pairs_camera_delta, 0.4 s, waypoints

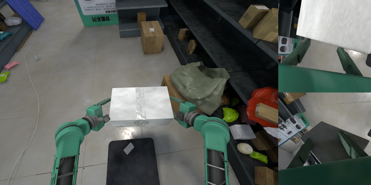R 178 74 599, -41 -28 87, 3 95 32, 85. L -162 84 595, 37 -30 88, 3 95 32, 85. Base. Head 0 58. Camera 1220, 0 -53 -85

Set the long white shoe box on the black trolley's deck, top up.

R: position x=-11 y=-2 z=-2 rotation rx=+0.6 ry=-2.1 rz=-0.5 grip=+1 | L: position x=+9 y=-3 z=-2 rotation rx=+0.2 ry=+1.9 rz=+1.0 grip=+1 | base forward=-13 left=+12 turn_left=+1.2
